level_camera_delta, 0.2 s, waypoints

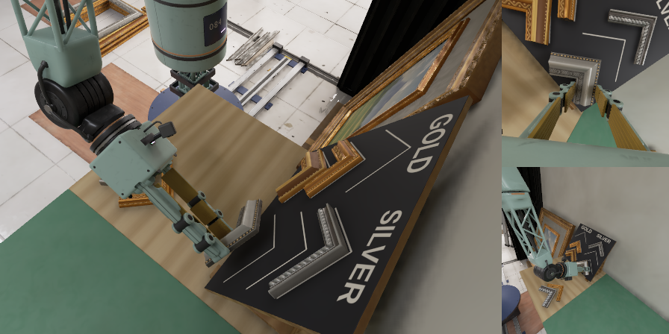R -15 573 201, 70 50 -51, -13 -62 -78, 53. Base. Camera 687, 7 85 53, 100 -8 0

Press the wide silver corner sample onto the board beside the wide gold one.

R503503497500500500491 B500500500
